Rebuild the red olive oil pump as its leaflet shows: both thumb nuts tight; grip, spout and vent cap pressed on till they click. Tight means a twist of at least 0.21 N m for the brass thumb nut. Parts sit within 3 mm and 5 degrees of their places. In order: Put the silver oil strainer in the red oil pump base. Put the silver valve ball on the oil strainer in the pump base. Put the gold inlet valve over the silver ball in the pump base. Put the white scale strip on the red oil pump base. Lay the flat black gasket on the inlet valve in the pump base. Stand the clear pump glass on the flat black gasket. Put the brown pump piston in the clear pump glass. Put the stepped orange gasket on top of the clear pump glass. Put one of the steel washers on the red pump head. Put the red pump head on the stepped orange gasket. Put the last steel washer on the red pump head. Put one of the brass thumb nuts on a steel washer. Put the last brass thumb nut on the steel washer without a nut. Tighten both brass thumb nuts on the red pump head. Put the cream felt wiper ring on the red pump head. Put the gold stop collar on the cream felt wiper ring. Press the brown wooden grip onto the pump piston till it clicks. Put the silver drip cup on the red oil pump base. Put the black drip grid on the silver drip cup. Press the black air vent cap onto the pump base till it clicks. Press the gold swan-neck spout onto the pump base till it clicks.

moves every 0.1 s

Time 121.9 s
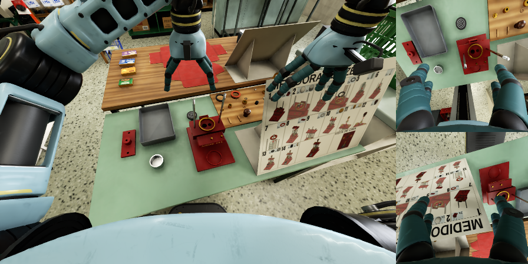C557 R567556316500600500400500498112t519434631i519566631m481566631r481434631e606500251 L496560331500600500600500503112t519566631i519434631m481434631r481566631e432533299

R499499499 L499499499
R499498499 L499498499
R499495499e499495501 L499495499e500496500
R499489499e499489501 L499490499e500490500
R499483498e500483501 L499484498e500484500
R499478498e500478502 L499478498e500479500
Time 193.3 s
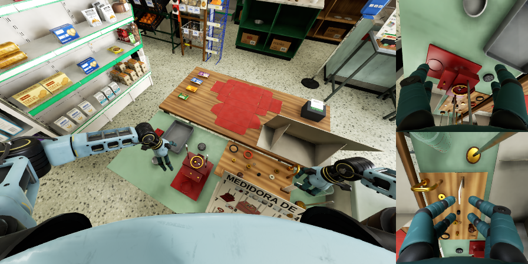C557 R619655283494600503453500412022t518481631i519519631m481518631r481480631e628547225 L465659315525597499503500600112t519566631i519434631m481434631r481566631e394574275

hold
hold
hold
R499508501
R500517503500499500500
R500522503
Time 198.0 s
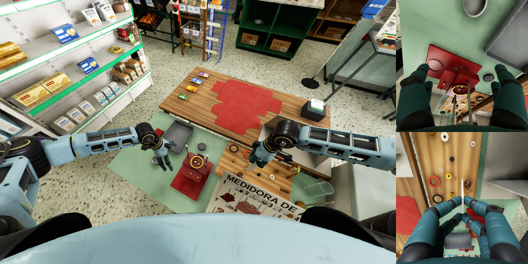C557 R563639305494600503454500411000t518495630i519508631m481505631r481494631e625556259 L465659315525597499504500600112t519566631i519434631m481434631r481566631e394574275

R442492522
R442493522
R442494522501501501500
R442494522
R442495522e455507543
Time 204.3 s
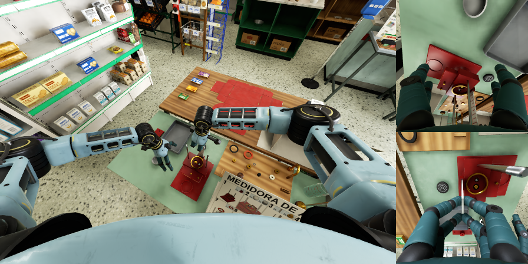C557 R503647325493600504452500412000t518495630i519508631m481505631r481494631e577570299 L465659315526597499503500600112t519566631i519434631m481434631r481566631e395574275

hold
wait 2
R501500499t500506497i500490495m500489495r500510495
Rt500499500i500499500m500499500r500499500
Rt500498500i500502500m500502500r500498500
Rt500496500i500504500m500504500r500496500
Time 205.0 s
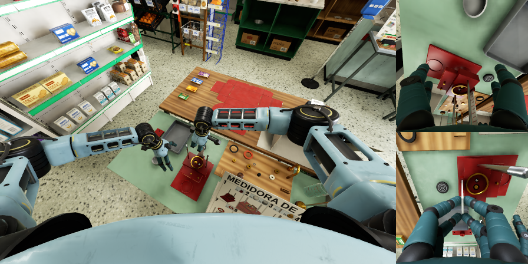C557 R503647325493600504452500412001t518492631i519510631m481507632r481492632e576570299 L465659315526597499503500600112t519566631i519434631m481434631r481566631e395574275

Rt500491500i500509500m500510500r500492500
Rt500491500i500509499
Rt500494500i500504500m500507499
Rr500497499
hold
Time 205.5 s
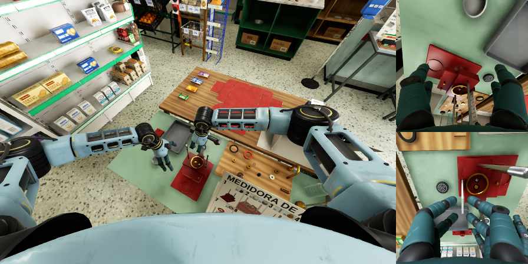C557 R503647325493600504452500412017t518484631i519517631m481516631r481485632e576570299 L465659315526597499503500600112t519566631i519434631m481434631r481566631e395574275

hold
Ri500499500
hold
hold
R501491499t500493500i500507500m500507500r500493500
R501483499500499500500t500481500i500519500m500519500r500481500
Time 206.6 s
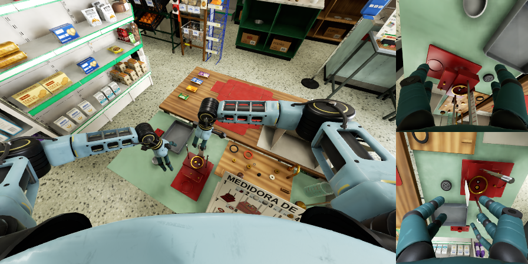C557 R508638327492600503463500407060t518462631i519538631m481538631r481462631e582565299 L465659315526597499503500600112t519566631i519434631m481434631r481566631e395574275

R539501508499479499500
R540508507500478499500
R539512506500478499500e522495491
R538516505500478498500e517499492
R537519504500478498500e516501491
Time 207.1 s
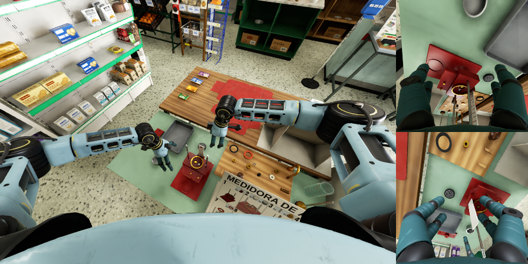C557 R525641331493600500495500400061t518461631i519539631m481539631r481461631e592563295 L465659315526597499504500600112t519566631i519434631m481434631r481566631e395574275

R535521504500478498500e514504491
R535523504501479499500e512504492
R534524504501479499500
R532526504501478499500
R530527505501478498500
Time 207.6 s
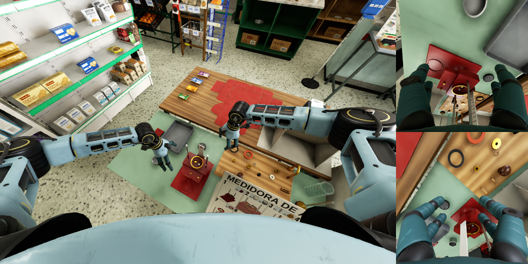C557 R540651333495600499529500404061t518461631i519539631m481539631r481461631e598565291 L465659315526597499503500600112t519566631i519434631m481434631r481566631e395574275

R529529506501478498500
R527530506501479499500
R525532507501479499500
R523533507501478499500
R521534508502478499500
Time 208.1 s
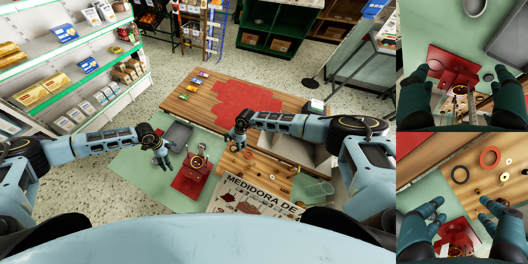C557 R552665337498600498559500420061t518461631i519539631m481539631r481461631e597570290 L465659315525597499503500600112t519566631i519434631m481434631r481566631e395574275

R518535509502478499500
R516535510502479499500
R513534511502479499500
R510532511502481499500
R507527509502484499500
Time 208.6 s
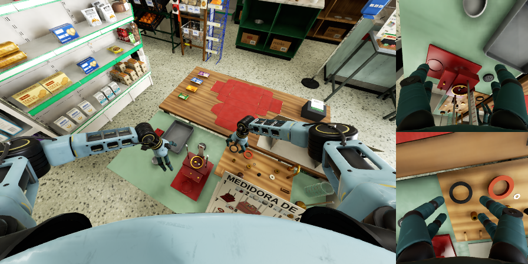C557 R559681341500600499582500443061t518461631i519539631m481539631r481461631e590579290 L465659315525597499503500600112t519566631i519434631m481434631r481566631e395574275

R504520507502488500500
R502511504501493500500
R501504501501497500500
R500501499
hold
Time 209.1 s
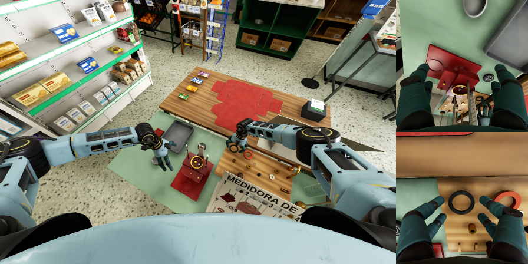C557 R560687344500600500588500453061t518461631i519539631m481539631r481461631e585582290 L465659315526597499504500600112t519566631i519434631m481434631r481566631e395574274

hold
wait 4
R499499499
hold
hold
hold
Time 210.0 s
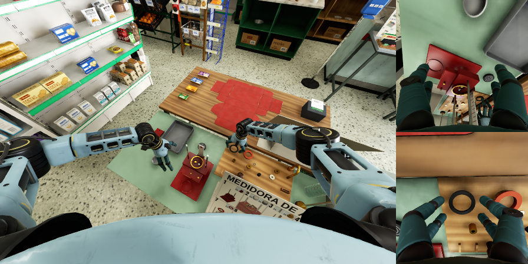C557 R560687344500600500588500453061t518461631i519539631m481539631r481461631e585583290 L465659315526597499503500600112t519566631i519434631m481434631r481566631e395574275

R500504499
R500510499
R499514499
R499513500
R499509499
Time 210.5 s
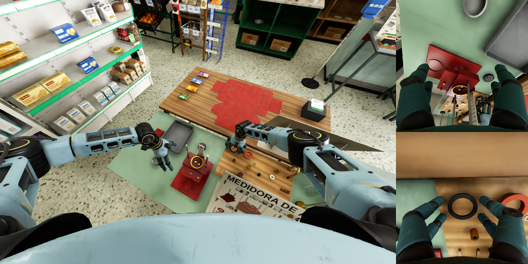C557 R560691344500600500588500453061t518461631i519539631m481539631r481461631e581586290 L465659315525597499503500600112t519566631i519434631m481434631r481566631e395574275

hold
hold
hold
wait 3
Rt500512500i500488500m500488500r500512500
hold
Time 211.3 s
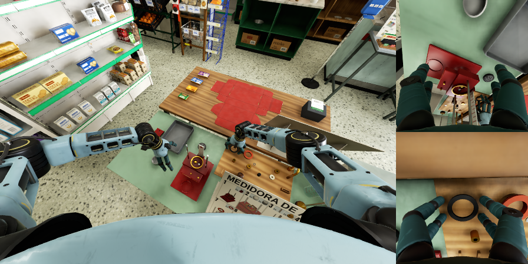C557 R560693344500600500588500453057t518464631i519537631m481537631r481463631e580587289 L465659315526597499503500600112t519566631i519434631m481434631r481566631e395574274

Rt500512500i500488500m500488500r500512500
Rt500502500i500497500m500497500r500503500
Rt500504499i500493499m500493499r500507499
Rt500507498i500488497m500488497r500512497
Rt500509498i500487497m500487497r500513497
Rt500508498
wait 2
R500492499500499500500
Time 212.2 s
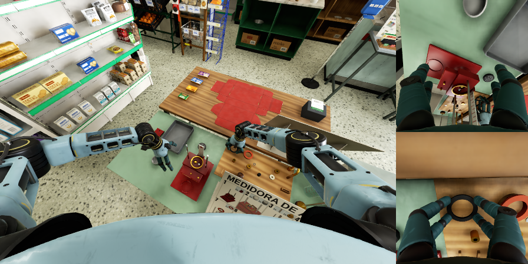C557 R560693344500600500588500453038t519473631i519528631m481528631r481473631e580587289 L465659315526597499504500600112t519566631i519434631m481434631r481566631e395574275

R500484499500497500500
R498480498500492500500
R496479498500487500500
R493479497500482500500
R491477497500479500500
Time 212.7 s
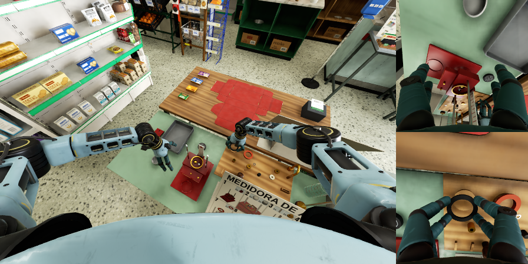C557 R558685344500600500594500466038t519473631i519528631m481528631r481473631e586581291 L465659315526597499504500600112t519566631i519434631m481434631r481566631e394574275

R490477496500477500500
R489477495500477500500
R488478494499477500500
R488478494499477500500
R488478493499477500500
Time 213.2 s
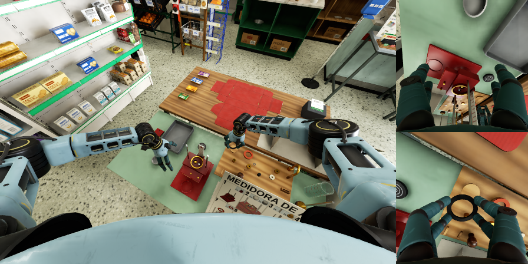C557 R553675342500600500600500501038t519473631i519528631m481528631r481473631e591575292 L465659315526597499504500600112t519566631i519434631m481434631r481566631e395574275

R487478493500477501500
R487479493500477501500
R486480492500477500500
R486480492500477500500e500487505
R486480492499477500500
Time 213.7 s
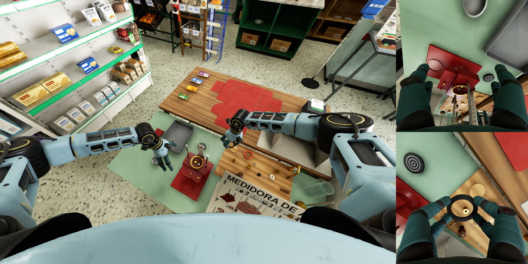C557 R547666339500600501593500537038t519473631i519528631m481528631r481473631e593569292 L465659315526597499504500600112t519566631i519434631m481434631r481566631e395574275

R486479492499477500500
R485480492499477500500
R485480491500477500500
R485481491500477500500
R486481491500477500500
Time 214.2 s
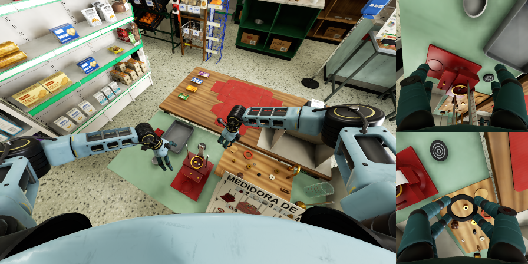C557 R541657335500600501574499567038t519473631i519528631m481528631r481473631e593564294 L465659315526597499504500600112t519566631i519434631m481434631r481566631e395574275

R486481491500476500500
R485481491499476500500
R485481491499477500500
R484481491499477500500
R485481491500477500500
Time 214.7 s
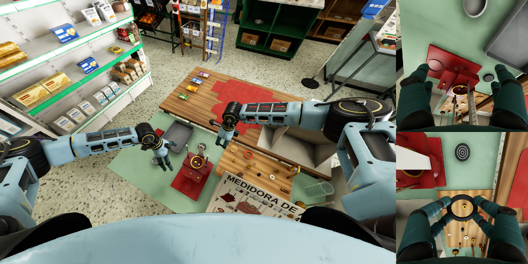C557 R534649332500600500545500589038t519473631i519528631m481528631r481473631e593560295 L465659315526597499504500600112t519566631i519434631m481434631r481566631e395574275

R484481491500477500500
R484482491500477500500
R484482491500477500500
R484482490500477500500
R485482490500477500500
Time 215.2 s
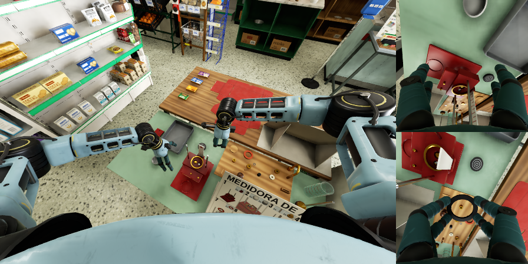C557 R527640328500600501510499600038t519473631i519528631m481528631r481473631e591557297 L465659315526597499504500600112t519566631i519434631m481434631r481566631e395574275

R484483489499477500500
R484483490499477500500
R483483490500477500500
R483484490500477500500
R482485489500477500500e487490506
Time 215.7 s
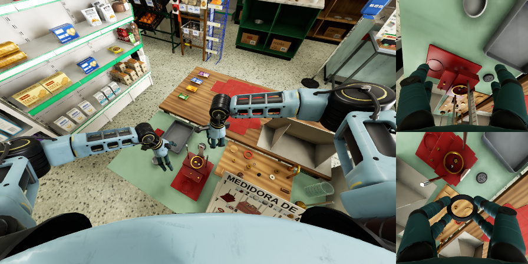C557 R519633324500600501474499597038t519473631i519528631m481528631r481473631e587553299 L465659315526597499504500600112t519566631i519434631m481434631r481566631e395574275

R482485489500476500500
R482486488500477500500
R481488488499477500500
R480491487499477500500
R480495487500477500500
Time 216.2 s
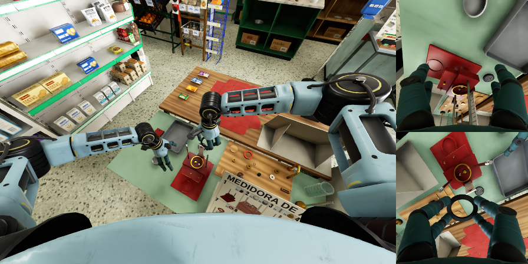C557 R511627319500600500441500581038t519473631i519528631m481528631r481473631e582550301 L465659315526597499503500600112t519566631i519434631m481434631r481566631e395574275

R480499486500477501500
R480504487500477501500
R482509488500477501500
R486514489500479500500
R490517491500483500500
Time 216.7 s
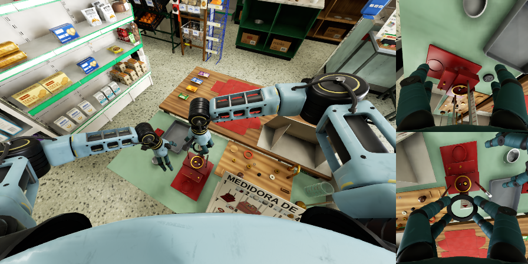C557 R502630314500600500416500555038t519473631i519528631m481528631r481473631e574552303 L465659315526597499503500600112t519566631i519434631m481434631r481566631e395574275

R494520494500490500500
R498521496500495501500
R501515498
R501507499
hold
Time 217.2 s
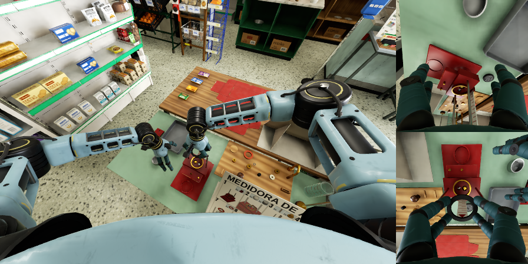C557 R500637313499600500412500547038t519473631i519528631m481528631r481473631e572555303 L465659315526597499504500600112t519566631i519434631m481434631r481566631e395574275

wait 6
R502500499
hold
hold
hold
R501510499
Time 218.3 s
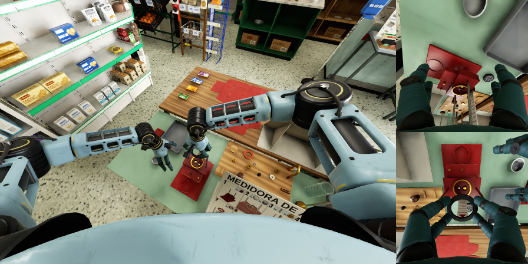C557 R501637313499600500412499547038t519473631i519528631m481528631r481473631e572555303 L465659315526597499503500600112t519566631i519434631m481434631r481566631e395574275

R500522499
R500535498
R500541498
R501545499501500500500
R501546499
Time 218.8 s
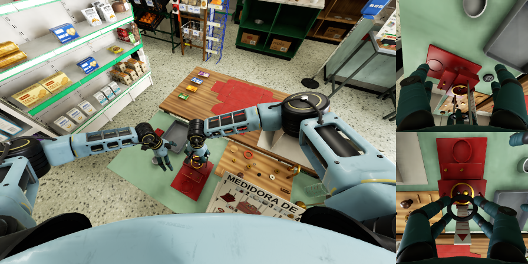C557 R500654313500600500412500547038t519473631i519528631m481528631r481473631e569563302 L465659315526597499503500600112t519566631i519434631m481434631r481566631e395574275

R501544499
R501540499
R501531499
R501521499
R501511499t500506499i501487497m501488497r501512497
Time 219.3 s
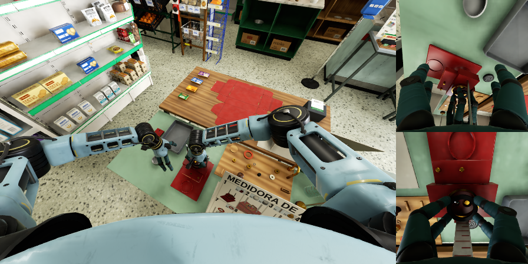C557 R501669313500600500412500547038t519473631i519528631m481528631r481473631e564573300 L465659315526597499503500600112t519566631i519434631m481434631r481566631e395574275

hold
hold
hold
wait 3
Rt500503500i501494499m501494499r501506499
Rt499500500i500501500m500501500r500501500
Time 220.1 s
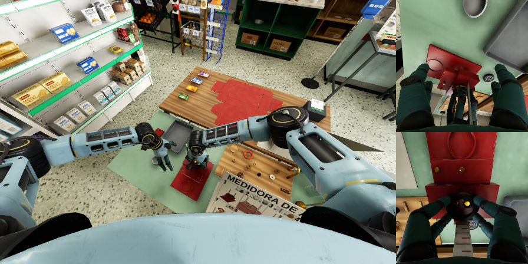C557 R501670313500600500412500547039t519472631i519528631m481528631r481472631e564573300 L465659315526597499503500600112t519566631i519434631m481434631r481566631e395574275

Rt500498500i500502500m500502500r500498500
Rt500496500i500504500m500504500r500496500
Rt500496500i500504500m500503500r500496500
Rt500497500i500503500m500503500
Rr500498500
Rt500499500m500501500
Rr500499500
Rt500499500
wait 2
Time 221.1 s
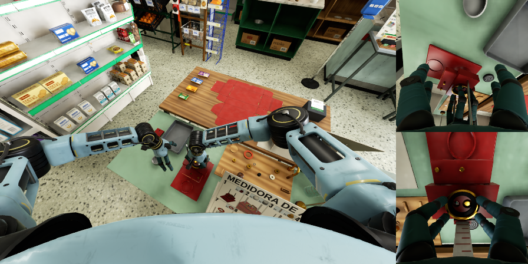C557 R501670313500600500412500547049t519467631i519533631m481533631r481468631e564573300 L465659315526597499503500600112t519566631i519434631m481434631r481566631e395574275

R501489499t500489500i500511500m500511500r500488500
R501478499
R501465499t500491500m500510500
R501458499
R501454499i500502500
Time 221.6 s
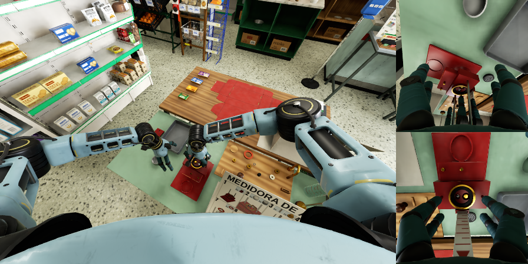C557 R500657313499600501412499547071t519456631i519543631m481543631r481456631e567567301 L465659315526597499504500600112t519566631i519434631m481434631r481566631e395574275

R501452499
R501452499
R502451499499501499500
R506449499499506499500
R514448499499511499500
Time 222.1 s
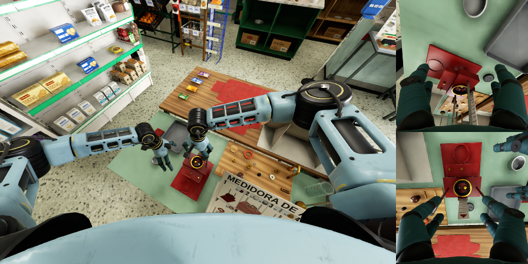C557 R502635313500600501414499550071t519456631i519544631m481544631r481456631e573556303 L465659315526597499504500600112t519566631i519434631m481434631r481566631e395574275

R528452498499517500500
R542460496499520500500
R554472494500522500500e552480481
R561484492499522499500
R564494491499523499500
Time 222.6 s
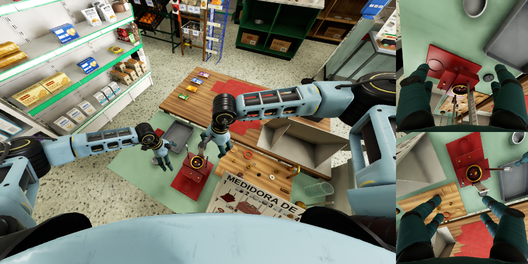C557 R519622311499600501430498572071t519456631i519544631m481544631r481456631e592546297 L465659315526597499503500600112t519566631i519434631m481434631r481566631e395574275

R564501489499523499500
R564506489499523499500
R563509488499522499500
R563512487499523499500
R563513487499523499500
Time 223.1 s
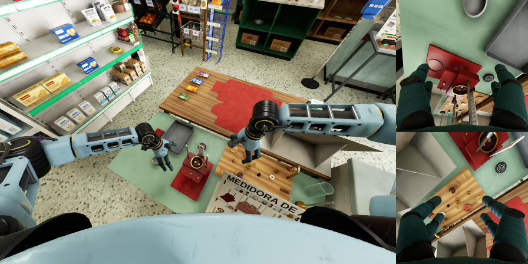C557 R550625307499600501463499593071t519456631i519544631m481544631r481456631e615548278 L465659315526597499503500600112t519566631i519434631m481434631r481566631e395574275

R562515486500523499500
R562515486500522499500
R561517485499522499500
R562517486499523499500
R561518486500523499500
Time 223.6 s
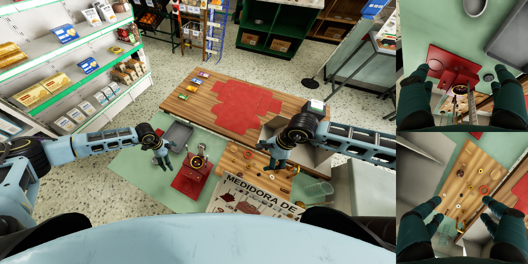C557 R577632302499600500496500600071t519456631i519544631m481544631r481456631e627551252 L465659315526597499503500600112t519566631i519434631m481434631r481566631e394574275

R561518485500523499500
R560518484500522499500e502504454
R560518484500522499500e501503459
R559518484500522499500e498505465
R559519483499523499500
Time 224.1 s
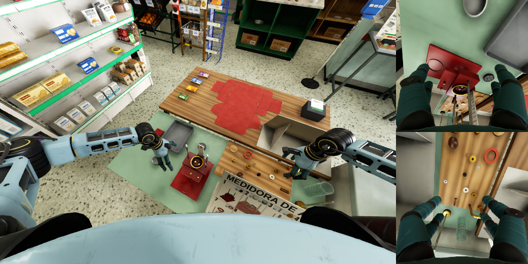C557 R604640295499600500531500595071t519456631i519544631m481544631r481456631e629553231 L465659315525597499503500600112t519566631i519434631m481434631r481566631e394574275

R559519483500523499500
R558520483500522499500
R558520483500522499500
R557520482500522499500
R557521481500522499500
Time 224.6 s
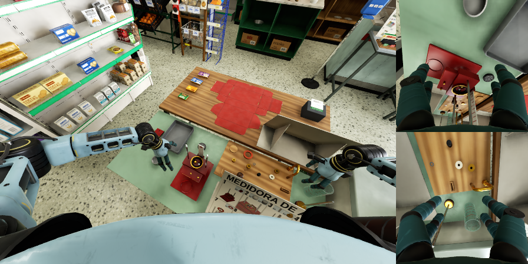C557 R630650288499600500561501579071t519456631i519544631m481544631r481456631e628553224 L465659315525597499503500600112t519566631i519434631m481434631r481566631e394574275

R556521481500522499500
R554521481500521499500e503497514
R550521482500520499500e502497517
R541518485500517499500e502497518
R530514488501513498500e502499516
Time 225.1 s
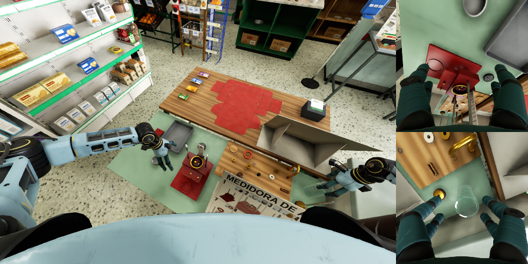C557 R653659281499600500582501557071t519456631i519544631m481544631r481456631e628552229 L465659315525597499503500600112t519566631i519434631m481434631r481566631e394574275

R517508492
R507503496500503499500
hold
hold
hold
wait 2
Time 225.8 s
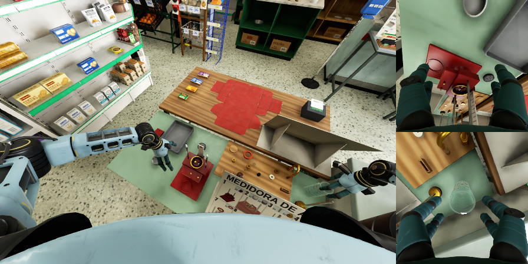C557 R656661279500600500585500553071t519456631i519544631m481544631r481456631e629552232 L465659315525597499503500600112t519566631i519434631m481434631r481566631e394574275

hold
R498499499
R497499499
hold
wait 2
R499506500
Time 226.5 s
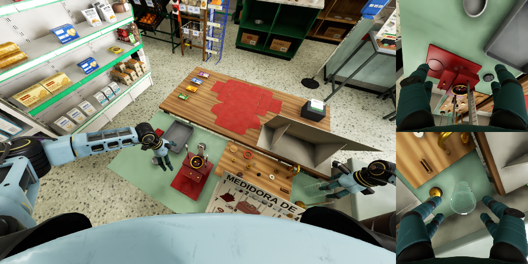C557 R656661279500600500585500553071t519456631i519544631m481544631r481456631e629552232 L465659315525597499503500600112t519566631i519434631m481434631r481566631e394574275

R499514500
R499519501
R499519501
R499512500
R499505499
